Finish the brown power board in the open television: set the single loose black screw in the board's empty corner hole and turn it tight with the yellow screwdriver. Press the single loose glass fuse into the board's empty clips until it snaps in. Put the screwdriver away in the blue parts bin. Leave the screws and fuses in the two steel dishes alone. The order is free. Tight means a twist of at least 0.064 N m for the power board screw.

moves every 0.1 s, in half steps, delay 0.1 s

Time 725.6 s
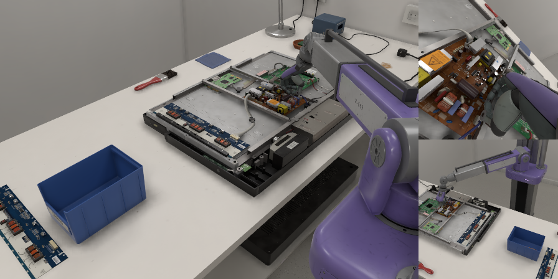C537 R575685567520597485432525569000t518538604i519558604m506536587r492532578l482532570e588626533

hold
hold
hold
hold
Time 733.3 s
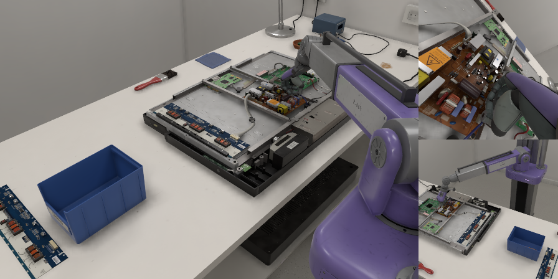C537 R576685566525596490438524575000t516538601i519558603m506536586r492532578l482532570e585626528

Rt502498501
hold
Ri499504503
hold
Rt503498501
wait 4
Ri499504504
Rt503498501
hold
Ri499505504
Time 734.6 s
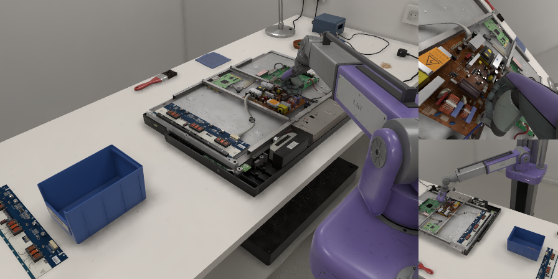C537 R576685566525596490438524575000t517537601i519557604m506536586r492532578l482532570e585626528

R502506498t501497503i499501502
R502504498t500502503i500496499
hold
Rt501503501i501495498
R500502498t501504500i501495498
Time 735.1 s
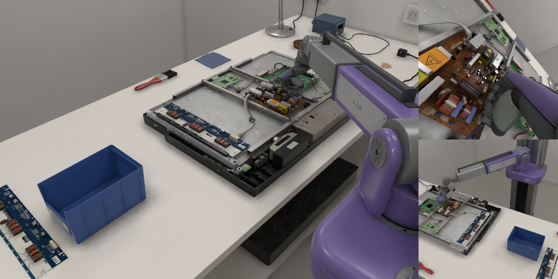C537 R576685566525596489438524575000t517538604i520553603m506536586r492532578l482532570e585626528

hold
Rt500504500
R502504498t500499499i500499499
Rt501502498i501497498m500500499r500499498l500500499
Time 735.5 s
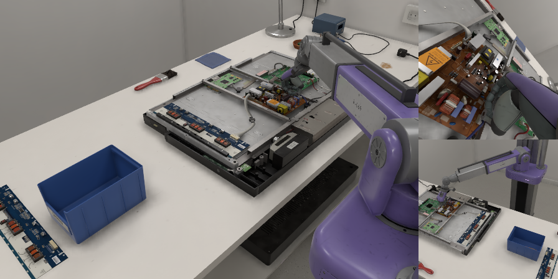C537 R576685566525596490438524575000t517540605i520552602m506536586r492532578l482532570e585626528

Rt501503497i501496497m501498496r500499496l501499497
Rt501504497l501499496
Rt501505497i500496497m500498496r500499496l502499496
Rt501504498i500497498m500498496r500499496l502500496
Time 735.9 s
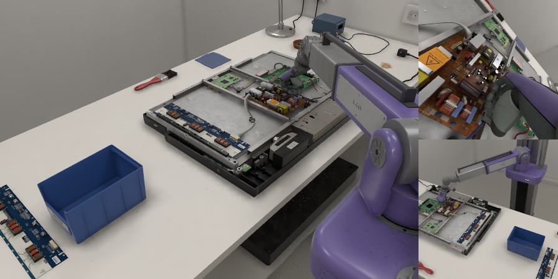C537 R576685566525596490438524575000t517539603i520550601m507534582r492530574l483531566e585626528

Ri500497499m500498496r500499496l501500496
Rm500499496r500499496
Rm500499496r500499496l500500497
Rr500499496
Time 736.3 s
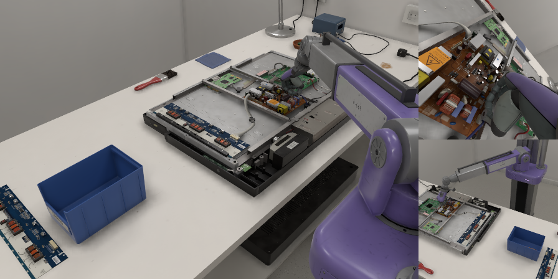C537 R576685566525596489438524575000t517539604i520550601m507533576r492529568l483531560e585626528

Rm500500497
Rr500500497
hold
R502502500
R502500500
R502496500
R502492500m500500499
R500490498t501504498
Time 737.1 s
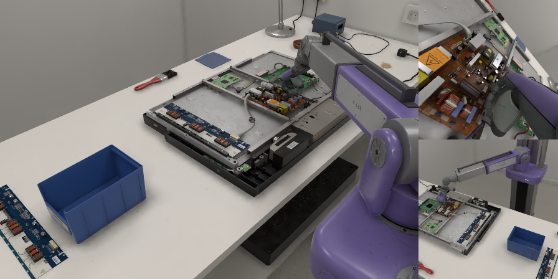C537 R576685566525596489438524575000t517539603i520550601m507533575r492529568l483531560e585626528

Rt501505498i501496498r499500498l501500500
Rm500500498r499500497l501500499
Rm500500497r500500496l501500498
Ri501499499
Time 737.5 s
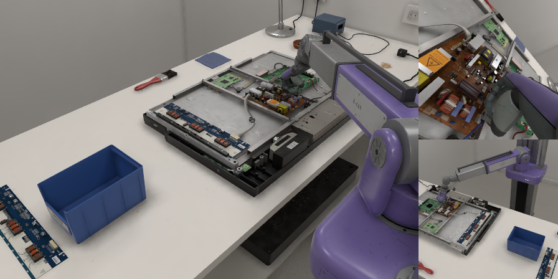C537 R576684566525596489438524575000t517540604i520550601m507533574r492529567l483531559e585625528

Ri500499499m500500499l501500501
Rm500500501r499501500
Rt500502499i499500499m500500502l501500503
Rm500500504r499500502l500500504
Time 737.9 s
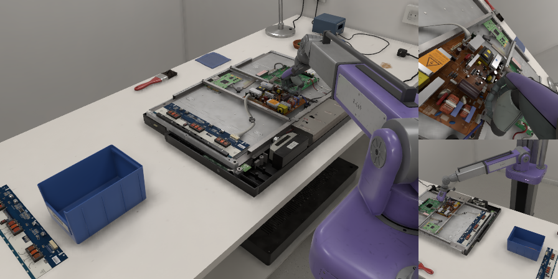C537 R576684566525596489438524575000t517540604i520551602m507533572r492529566l483531558e585625528

Ri500500499m500500504r500500502
Rm500501504r500500502l501500504
hold
Rl501501502
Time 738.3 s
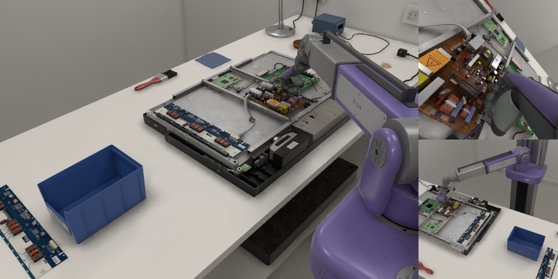C537 R576684566525596489438524575000t517540604i520552601m507533577r492530570l483530562e585625528

R502494500t501501499i500500501m500501503r500500502l500500502
R502488500498500500500t500499500i499504502r499501503l500500504
R500482498497498503500t500498500i499506502m499503505l499502508
R500480498497498503500t500498500m500501503r500501503
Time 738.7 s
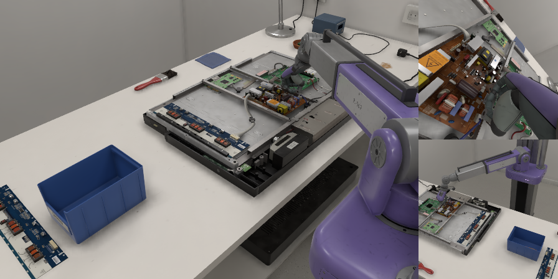C537 R576682566524596488438525574000t517540604i519555603m507535580r491530573l482531566e585623529

R502480498497498503500m500501503r500501503l500502504
R502484498495496503500m500501502r500501503l501501502
R500486498m500501502
R500490500m500501502r500500502l501500501
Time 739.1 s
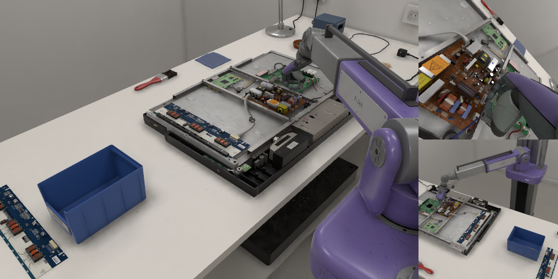C537 R576679566523596486436526572000t517538604i519558604m507537584r492532577l482532570e586620530

R500494498498500500500
hold
Rm500500501
hold
hold
Rm499500501
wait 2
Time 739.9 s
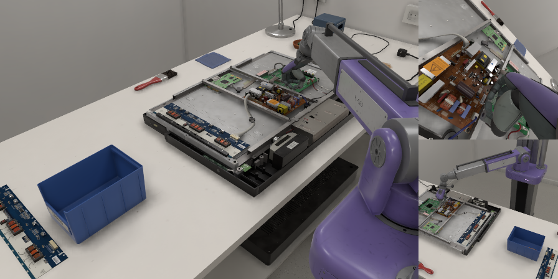C537 R576678566523596485436526572000t517538604i519558604m506537586r492531578l482532570e586620531

R500502500t500503500i500497499m500500501
R500506500t500504500i500496499
R500512498500498500500
R500514498i500496499
R500514498500498500500t500501500
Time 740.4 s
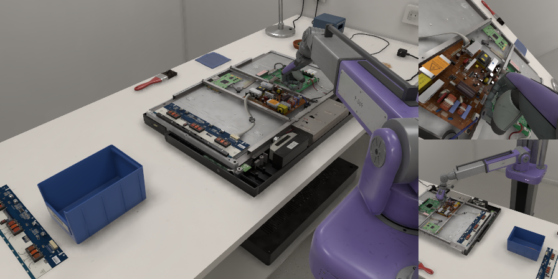C537 R576681566523596485435526571000t517541604i519555603m506537587r492531578l482532570e586622531

R502512498500498500500t500501500
R502508498t500502500
R500506498
Rt500499499i500499499r500500499
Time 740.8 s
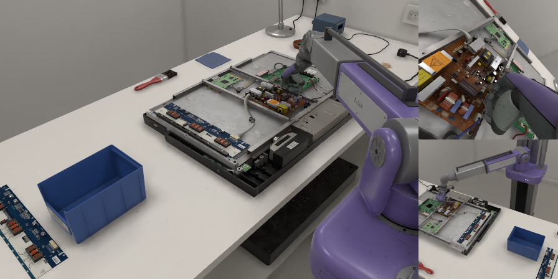C537 R576683566523596485435526571000t517542604i520554603m506536587r492531578l482532570e586624531

Rt501500498i501497498m500499497r500499496l501500498
Rm500498496l501499497
Rt501502498i501497498m500498496r500499496l501499496
Rt500501499i500498499m500498496r500499496l501499496
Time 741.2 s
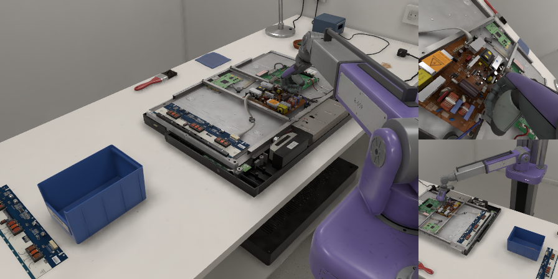C537 R576683566523596485435526571000t518541603i520552602m506535584r492531576l482532568e586624531

Rm500498496r500499496
Rm500499496r500499496l501500498
Rr500500497
Rt500502499r500500497
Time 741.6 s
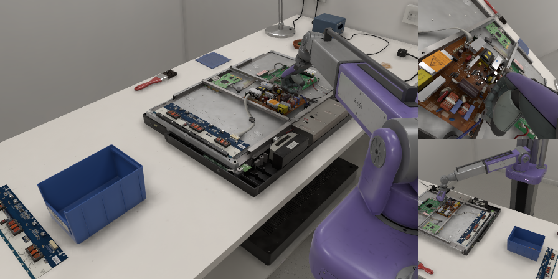C537 R576683566523596485435526571000t517540603i520552602m506534579r492530571l483531563e586624531

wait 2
Rt500502500r499500499
Rt500501500i500502500m500501503r499500503l500500502
Rt500499501i499504502m500503505r499501503l499501504
Rt500498501i499505502r500502504l500501505
Rm500501503r500501503l500502504
Rt500499500i500502500m500501502r500501503l500501502
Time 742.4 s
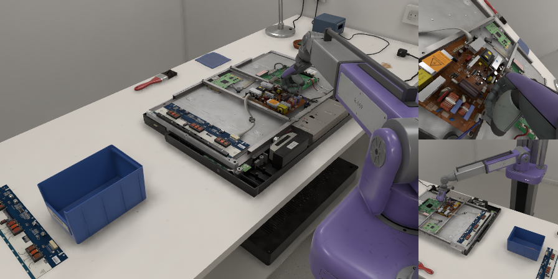C537 R576683566523596485435526571000t517539604i519557604m506536584r492531576l482532568e586624531

Rm500500502l500501502
Rm500500502r500500502
Rr500500501
Rm500500501l500500501
Rm500500501l500500502
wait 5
R502500500
R502502500
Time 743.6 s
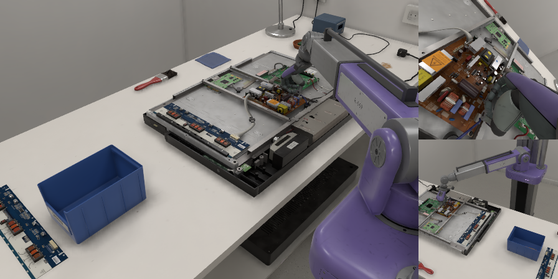C537 R576683566523596485435526571000t517539604i519557603m506536587r491532578l482532571e586624531

R502504498500498500500
hold
hold
hold
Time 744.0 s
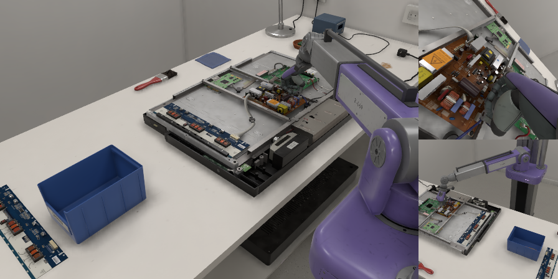C537 R576684566523596485434527570000t517539604i519557603m506536587r491532578l482532571e587625531

hold
R500500498
hold
R500500500
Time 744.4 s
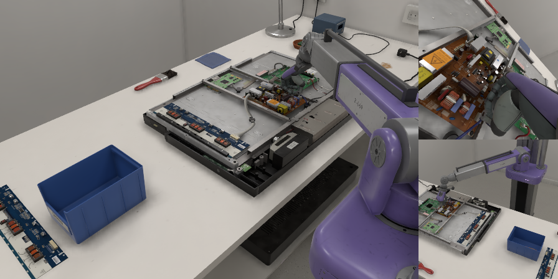C537 R576685565523596485434527570000t517539604i519557603m506536587r491532578l482532571e586625531

R500500500
hold
R502502498
hold
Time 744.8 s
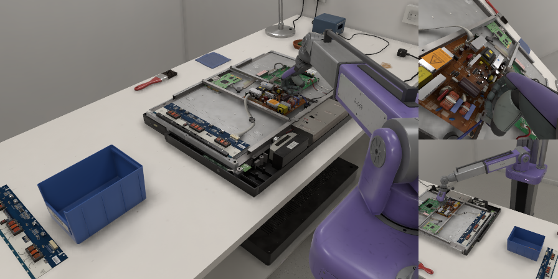C537 R576685566523596485434527570000t517539604i519557603m506536587r491532578l482532571e587625531

R500498498
hold
hold
hold
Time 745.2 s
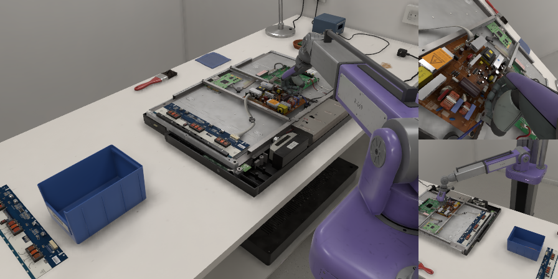C537 R576685566523596485434526570000t517539604i519557603m506536587r491532578l482532571e586625531

hold
hold
Rt501500500
Rm499500500
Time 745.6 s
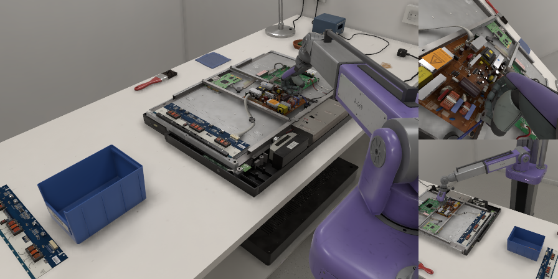C537 R576685566523596485434526570000t517539604i519557603m506536587r491532578l482532571e586625531

hold
hold
R500500498502500500500
R500500498504500499500m501500500
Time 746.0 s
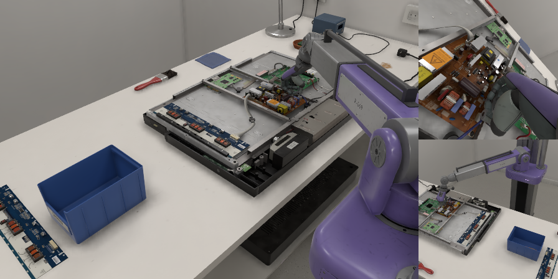C537 R576685566523596486434526570000t518539604i519557603m506536587r491532578l482532571e586625531

R500500500504500499500
R498500500504500499500
R498500500502500502500
hold
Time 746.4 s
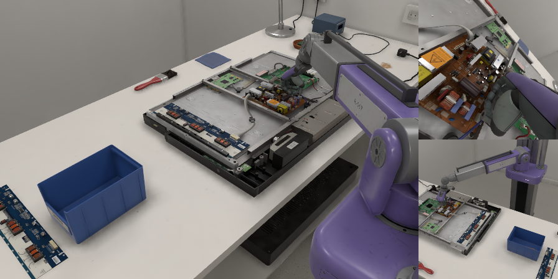C537 R576685566523596488434525571000t518539604i519557603m507536587r491532578l482532571e586626530

R500500500502502502500
Rm499500500
R498500500502500502500
hold
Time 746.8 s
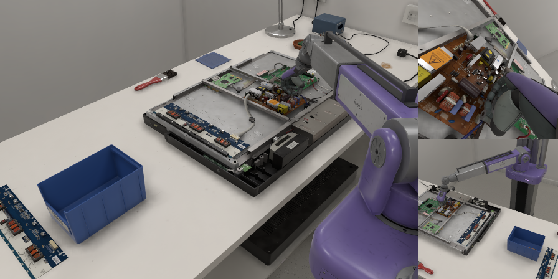C537 R576685566522597489434523572000t518539604i519557603m506536587r491532578l482532571e587626529

hold
hold
Rt499500500i499500500
Ri499500501
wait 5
R500500500
R500500500500500502500
Ri499501500
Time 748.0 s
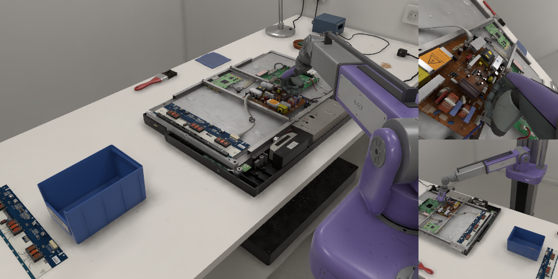C537 R575685566521597490434522572000t517539604i519557604m506536587r491532578l482532571e587626529

R500500500502500502500
R498500500
R498498500
Rt501500500
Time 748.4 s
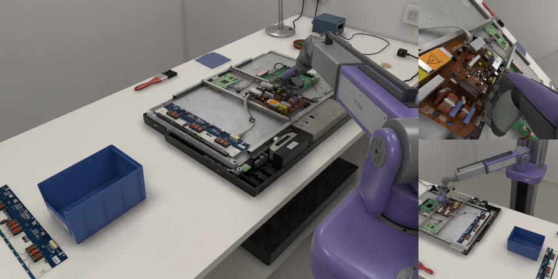C537 R575685567520597491434521572000t517538604i519557604m506536587r491532578l482532571e587626529

R498500500502500502500
hold
R500498500i500501500
hold
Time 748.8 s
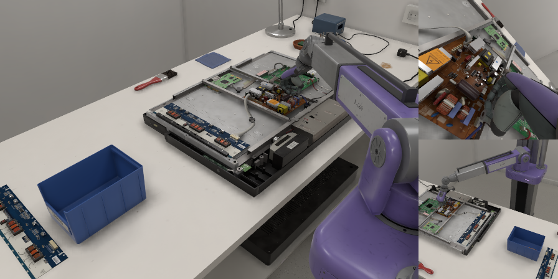C537 R575685567520598492433520572000t518538604i519557604m506536587r491532578l482532571e587627529

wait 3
Ri500500501
hold
hold
R500500500i499501501
R500500500500498502500
R500500498502498502500
R500500498502500502500
hold
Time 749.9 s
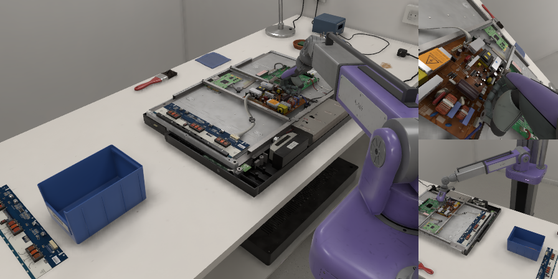C537 R575685567519598493433518572000t518538604i519557604m506536587r491532578l482532571e587627528

R500502498500500502500
hold
hold
hold
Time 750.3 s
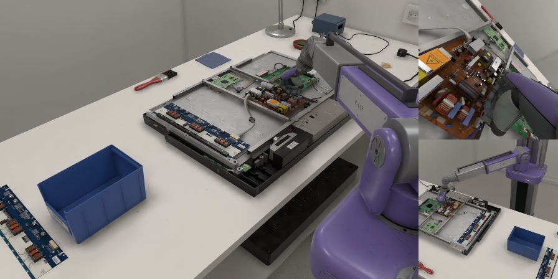C537 R575685567518598493433517572000t517539604i519557603m506536587r491532578l482532571e588627528

Rt499500501i499502501
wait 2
Rt500502500i500497500
Rt500504500i500496499
Ri501496499
hold
R502502500t501499498m501500499r500499499l501500499
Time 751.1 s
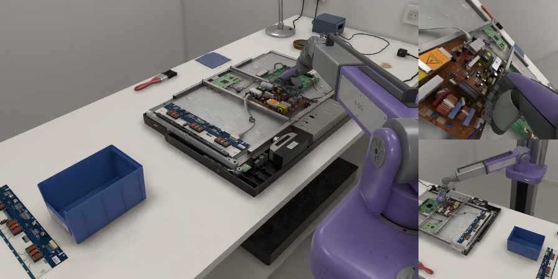C537 R575686567518598493433517572000t517541605i520554603m506536587r491532578l482532571e588627528

Rt501501497i501496497m501499496r500499496l501499496
Rm501498496l502499496
Rt500503498m500498496r500499496l502499496
Rt500504498i500498499m500498496r500499496l502500496
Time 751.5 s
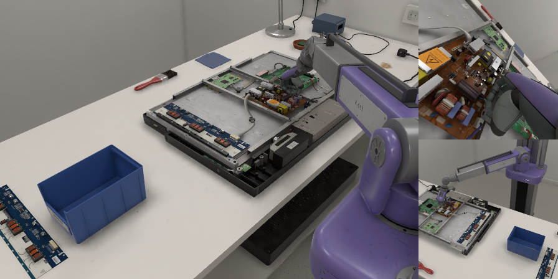C537 R575686567518598493433517572000t518540603i520553602m507535583r492531575l483531567e588627528

Rm500498496r500499496l501499496
R500500498m500499496r500499496l501499496
R500498498m500499496r500499496l500500497
R500496498
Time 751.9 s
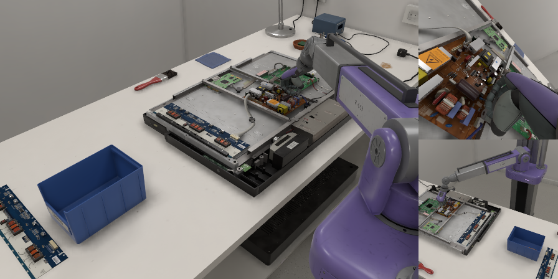C537 R575686567518598493433517572000t517540604i520553602m507533579r492530572l483530562e588627528

R500492498m500499496r500499496l500501498
R500488498
Rm500500497r500500496
R502494500
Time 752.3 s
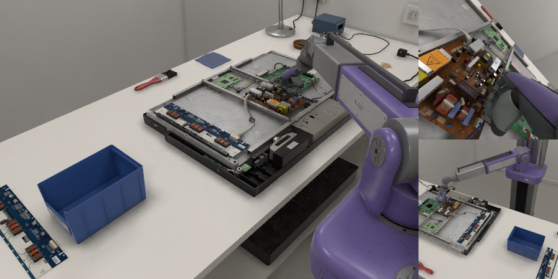C537 R575684567518598493433517572000t517540604i520553602m507532574r492529568l483531559e588626528

hold
hold
hold
R500494498498502502500
R499488496495504505500
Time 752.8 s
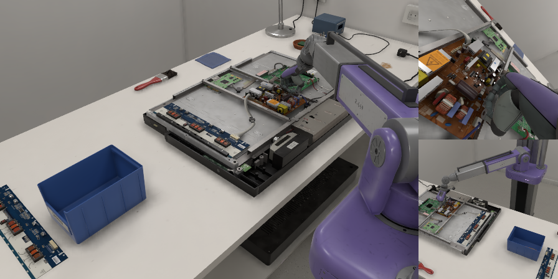C537 R575684567518598493433517572000t517540604i520553602m507532573r492529567l483531559e588626528

R501486494497504503500
R503486487498504498500
R504490481499506496500
R504494479499508496500
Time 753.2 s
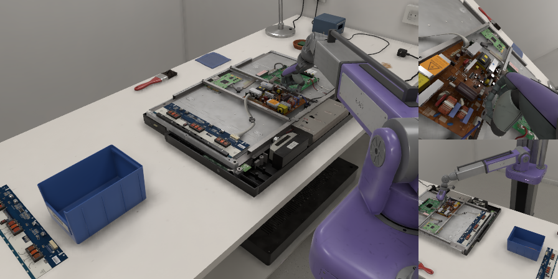C537 R575682565517598490435519574000t517540604i520553602m507532573r492529567l483531559e588623527

R501498477
R502502481
R501502487
hold
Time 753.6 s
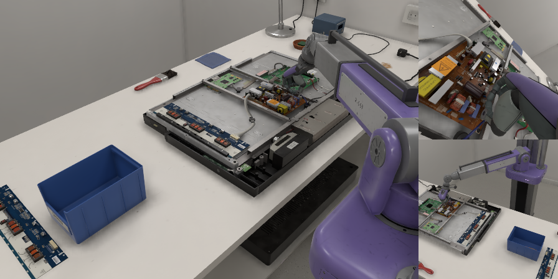C537 R576682561518598489437520575000t517540604i520553602m507532573r492529567l483531559e588624523

hold
hold
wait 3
R500500498t501505497i500498500m500500499r500500497
R502502498500502502500
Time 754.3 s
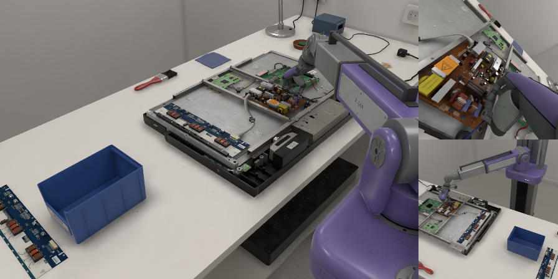C537 R576682561518598489437520575000t517540604i520553602m507532573r492529567l483531559e588624523

R503504495
R503506495
R502504498
R500502500
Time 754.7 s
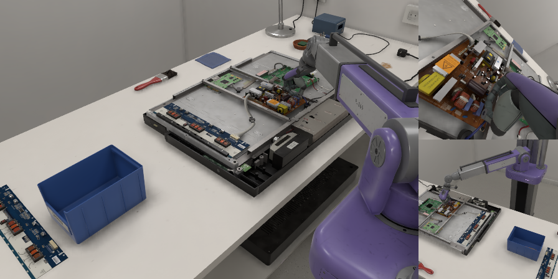C537 R576683561517598489438519576000t517540604i520553603m507532573r492529566l483531559e588625522

R500502498
hold
hold
hold
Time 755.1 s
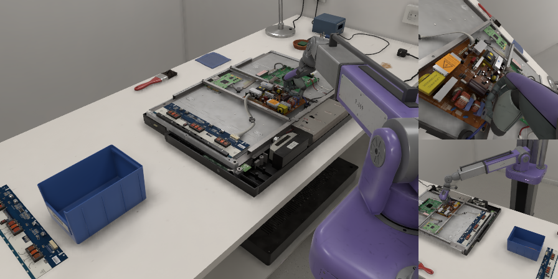C537 R576684561517598489438519576000t517540604i520553603m507532573r492529566l483531559e588625522

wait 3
R500498500502500500500
R502500500502498502500
hold
hold
R500500498t501504498i501496497
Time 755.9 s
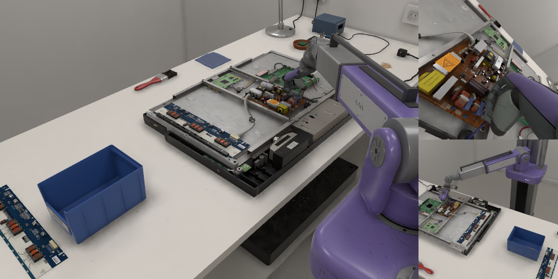C537 R576684561516598490437518576000t517540604i520553603m507532573r492529566l483531559e589626522

hold
R500500500
R500500500
hold
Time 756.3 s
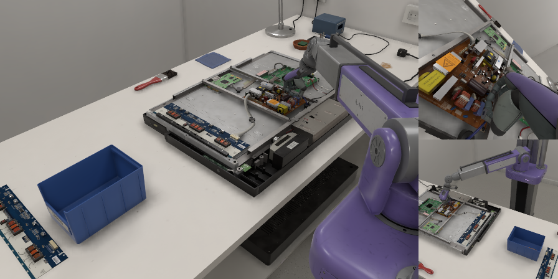C537 R576684561516598490437518576000t518540604i520552602m507532573r492529566l483531559e589626522

R500500498
hold
hold
hold
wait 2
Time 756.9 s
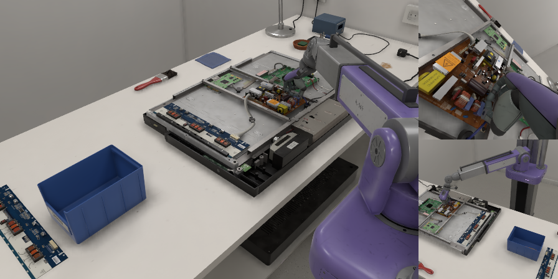C537 R576684561516598490437518576000t518540604i520552602m507532573r492529566l483531559e589626522

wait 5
R500502498
hold
hold
hold
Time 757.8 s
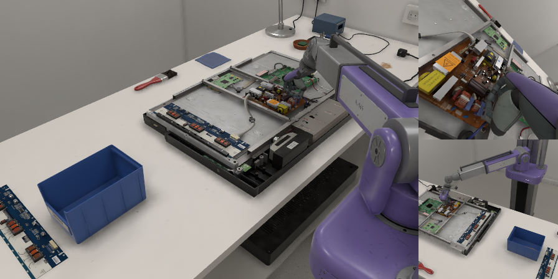C537 R576684561516598490437518576000t518540604i520552602m507532573r492529566l483531559e589626522

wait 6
R500502500497502497500
hold
R500500498497500497500
R500500498497500497500
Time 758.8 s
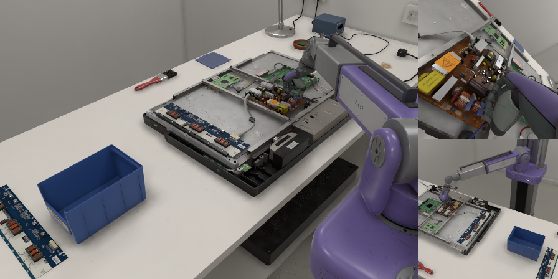C537 R576684561518598489438520576000t518540604i520552602m507532573r492529566l483531559e588626523

hold
hold
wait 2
R500500498500498500500
hold
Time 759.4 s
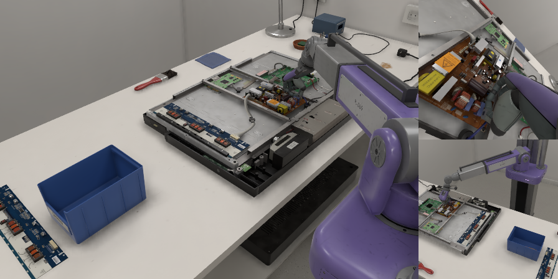C537 R576684561519597487438522576000t518540604i520552602m507532573r492529566l483531559e587625523

hold
R500502498
hold
hold
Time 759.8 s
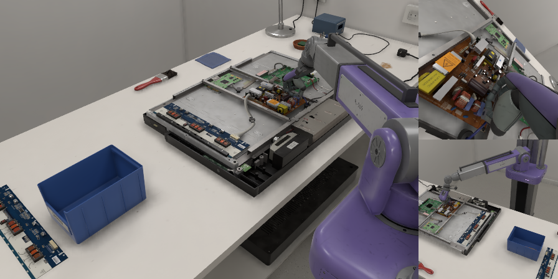C537 R576684561519597488438522575000t518540604i520552602m507532573r492529566l483531559e587626524

hold
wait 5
R500500498
R500498498
R499498496
